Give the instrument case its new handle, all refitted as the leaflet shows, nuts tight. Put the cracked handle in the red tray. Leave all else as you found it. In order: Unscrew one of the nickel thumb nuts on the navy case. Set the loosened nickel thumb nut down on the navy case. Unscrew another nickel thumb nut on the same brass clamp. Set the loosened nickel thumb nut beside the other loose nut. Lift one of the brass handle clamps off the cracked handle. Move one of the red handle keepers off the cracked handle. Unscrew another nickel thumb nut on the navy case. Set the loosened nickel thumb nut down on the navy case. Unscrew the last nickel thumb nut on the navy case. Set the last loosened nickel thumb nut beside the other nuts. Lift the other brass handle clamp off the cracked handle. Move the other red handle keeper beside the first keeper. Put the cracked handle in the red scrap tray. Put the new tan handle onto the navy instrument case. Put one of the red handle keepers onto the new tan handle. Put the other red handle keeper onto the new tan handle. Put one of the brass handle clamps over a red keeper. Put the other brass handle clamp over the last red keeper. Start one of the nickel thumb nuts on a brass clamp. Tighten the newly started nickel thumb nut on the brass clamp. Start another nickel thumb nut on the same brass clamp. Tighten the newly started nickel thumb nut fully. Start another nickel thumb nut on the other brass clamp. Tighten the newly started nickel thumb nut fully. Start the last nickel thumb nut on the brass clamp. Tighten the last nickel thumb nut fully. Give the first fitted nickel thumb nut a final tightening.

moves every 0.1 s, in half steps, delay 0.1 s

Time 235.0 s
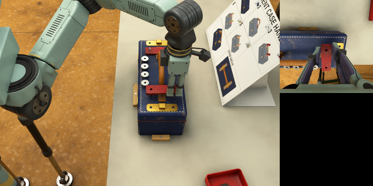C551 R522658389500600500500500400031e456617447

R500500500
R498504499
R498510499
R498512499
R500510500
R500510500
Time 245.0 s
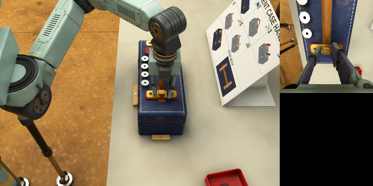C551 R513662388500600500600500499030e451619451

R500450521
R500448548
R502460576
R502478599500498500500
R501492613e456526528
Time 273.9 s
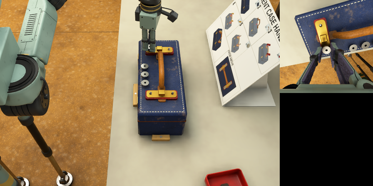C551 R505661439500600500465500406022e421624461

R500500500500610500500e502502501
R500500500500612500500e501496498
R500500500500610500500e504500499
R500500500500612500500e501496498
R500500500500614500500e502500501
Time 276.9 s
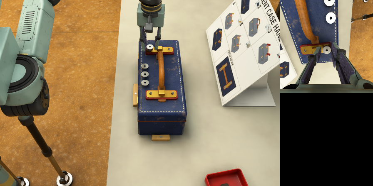C551 R505661439500600500400500500030e420619459

R499502502500384500500e498498499
R500502500500382500500e501504502
R498502499500384500500e498498499
R500502500500384500500e500500500
R499504502500386500500e499496498
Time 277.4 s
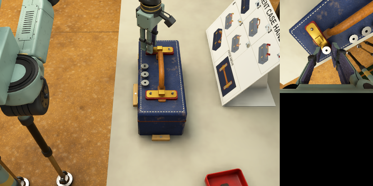C551 R505661439500600500453500412030e419619459

R499506502500410500500e498498499
R498506499500440500488e503514505
R498504499500496500500
R500504500500546500500
R502500501500584500500
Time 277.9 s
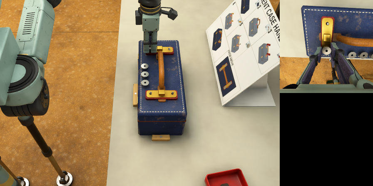C551 R505662439500600500498500400023e419621460

R502500501500600500500e507512504
R501500498500594500500
R501500498500570500510
R500500500500514500507
R500500500500458500500
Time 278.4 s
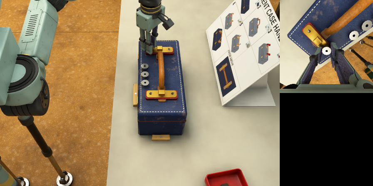C551 R505662439500600500432500427025e421626462

R500500500500418500500
R500500500500400500500e484456485
R498500499500406500500
R498498499500428500488e498498499
R500500500500486500500
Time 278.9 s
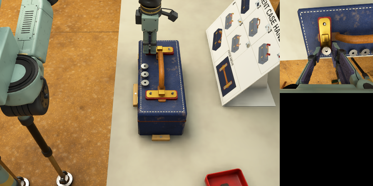C551 R505662439500600500499500400029e419618459

R502502501500542500500
R500500500500584500500
R500500500500600500500e508526509
R500500500500594500494e503508503
R500500500500576500500
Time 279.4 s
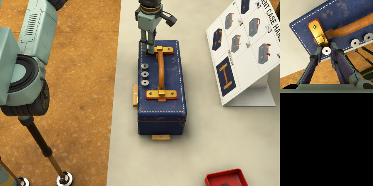C551 R505662439500600500449500414023e421625461

R500500500500544500500
R500500500500516500500
hold
hold
R500500500500470500510
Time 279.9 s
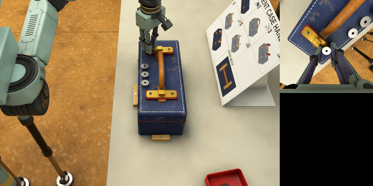C551 R505662439500600500427500432023e422626462

R500500500500438500507
R500500500500412500500
R500500500500400500500
R500500500500406500500
R498500499500428500488e497494497
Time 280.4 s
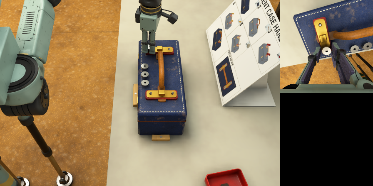C551 R505662439500600500486500401030e420620460

R500500500500486500500
R500500500498544499500
R500500500498584499500
R500500500500600500500e510526509
R500500500500594500494e503508503
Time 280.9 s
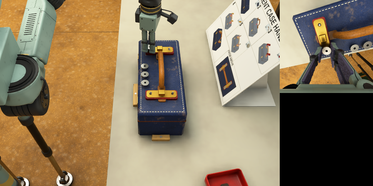C551 R505662439500600500465500406023e420623461

R500500500500572500510
R500500500500514500507
R500500500500458500500
R500500500500416500500
R500500500500400500500
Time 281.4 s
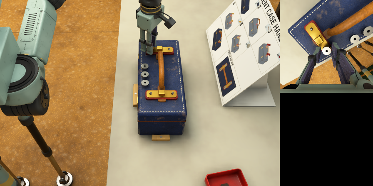C551 R505662439500600500451500413030e421624461

R500498500500408500500e492480491
R498500499500430500488e496502501
R500500500500484500500
R500500500500542500500
R500500500500582500500
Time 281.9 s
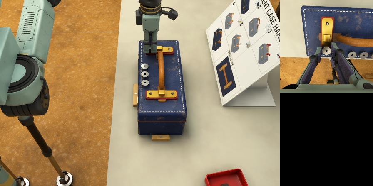C551 R505662439500600500498500400023e419620460

R500500500500602500500
R500500500500596500494e503510503
R500500500500568500510
R500500500500514500507e495488496
R500500500500458500500
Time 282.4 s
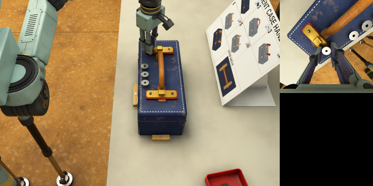C551 R505662439500600500432500427026e421625461

R500500500500418500500
R500500500500400500500
R500500500498408499500e492482493
R499500502500428500488e498502501
R499500502500484500500
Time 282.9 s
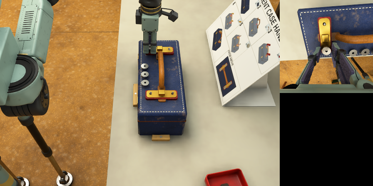C551 R505662439500600500499500400029e419619459

R500500500500542500500
R500500500500584500500
R500500500500600500500
R500500500500592500494e503508503
R500500500500572500510
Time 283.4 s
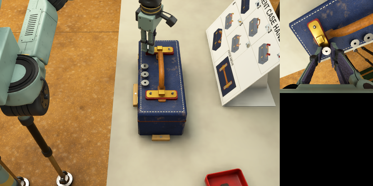C551 R505662439500600500448500414023e421625461

R500500500500514500507
R499500502500456500500
R499498502500418500500e485462487
R498498499500402500500
R501500498500406500500e495490496
